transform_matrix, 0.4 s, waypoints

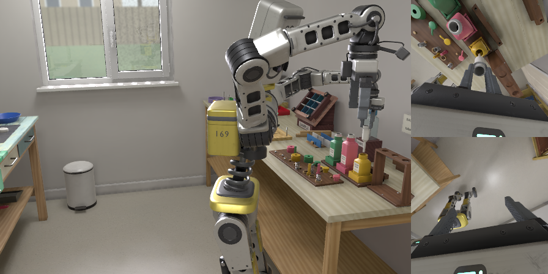R 302 -354 1331, 0 0 -100, 0 -100 0, 110. L 490 359 1110, 0 0 -100, 89 -46 0, 25. Base. Camera 105 -1325 1534, -18 94 -28, 98 18 -1
right matrix: 1.000 -0.001 0.000 0.302 -0.001 -1.000 0.000 -0.354 0.000 0.000 -1.000 1.331; gripper: 0.110
left matrix: 0.457 0.889 0.000 0.490 0.889 -0.457 0.000 0.359 0.000 0.000 -1.000 1.110; gripper: 0.025
base: 0.000 0.000 0.000

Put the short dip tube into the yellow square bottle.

left matrix: 0.457 0.889 0.000 0.490 0.889 -0.457 -0.001 0.359 0.000 0.001 -1.000 1.048; gripper: 0.022
